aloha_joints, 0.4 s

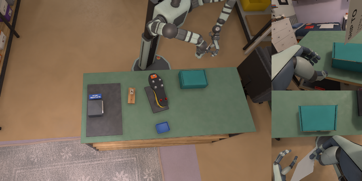R joints 141 22 46 114 25 -33 100, 434 -7 284, 0 87 -50, 0 -50 -87, 0, tips 7 43 100, 16 32 101, 5 38 53, -9 36 47. L joints 130 29 -4 130 -37 22 -22, 445 131 160, 1 -67 -74, -100 0 -1, 34, tips 12 -16 104, 17 -62 106, 3 -62 106, -11 -63 102. Torso joints 814. Base. Camera 678 -983 1492, -26 28 -92, 65 76 5
[2.277, 0.508, -0.065, 2.263, -0.650, 0.382, -0.392, 0.42, 0.012, -0.016, 0.104, 0.017, -0.062, 0.106, 0.003, -0.062, 0.106, -0.011, -0.063, 0.102, 2.467, 0.391, 0.795, 1.986, 0.434, -0.585, 1.749, 0.00, 0.007, 0.043, 0.100, 0.016, 0.032, 0.101, 0.005, 0.038, 0.053, -0.009, 0.036, 0.047, 0.814, 0.000, 0.000, 0.000]

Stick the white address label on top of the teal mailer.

[2.277, 0.507, -0.065, 2.263, -0.650, 0.382, -0.392, 0.42, 0.013, -0.016, 0.105, 0.017, -0.062, 0.106, 0.003, -0.062, 0.106, -0.011, -0.063, 0.102, 2.467, 0.391, 0.795, 1.985, 0.434, -0.585, 1.749, 0.00, 0.014, 0.046, 0.100, 0.016, 0.030, 0.100, 0.005, 0.037, 0.053, -0.009, 0.036, 0.047, 0.814, 0.024, 0.067, -0.220]
